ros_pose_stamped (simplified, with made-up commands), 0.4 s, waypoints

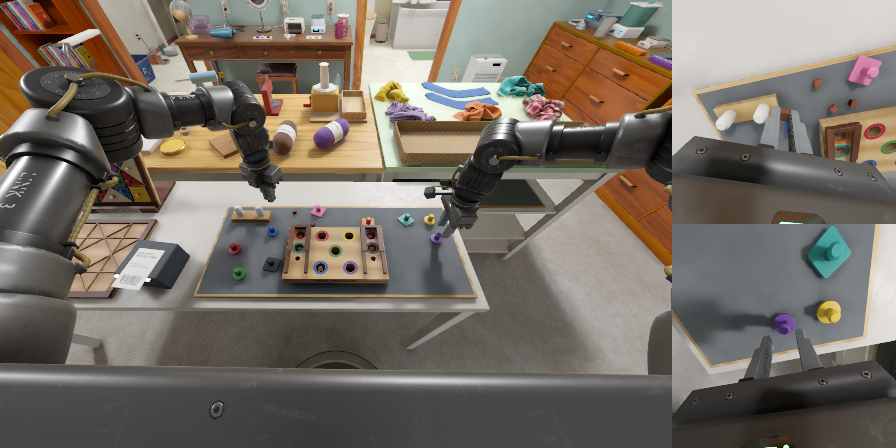R 521 -317 78, 0 0 -100, 100 1 0, 32. L 618 219 107, 0 0 -100, -42 -91 0, 12. Base. Head 1 53. Camera 124 1 623, 60 1 -80, 1 -100 0
right_pose: {position: {x: 0.5212, y: -0.3168, z: 0.0780}, orientation: {x: 0.704, y: 0.710, z: -0.001, w: 0.001}}
right_gripper: {position: 0.0325}
left_pose: {position: {x: 0.6184, y: 0.2194, z: 0.1074}, orientation: {x: -0.977, y: 0.212, z: -0.001, w: 0.001}}
left_gripper: {position: 0.0125}
base: {forward: 0.0000, left: 0.0000, turn_left: 0.000}
head: {pan: 0.015, tilt: 0.926}

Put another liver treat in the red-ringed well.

right_pose: {position: {x: 0.5215, y: -0.3167, z: 0.0778}, orientation: {x: 0.704, y: 0.710, z: -0.001, w: 0.001}}
left_pose: {position: {x: 0.5746, y: 0.1476, z: 0.1072}, orientation: {x: -0.904, y: 0.427, z: 0.004, w: 0.001}}
left_gripper: {position: 0.0105}
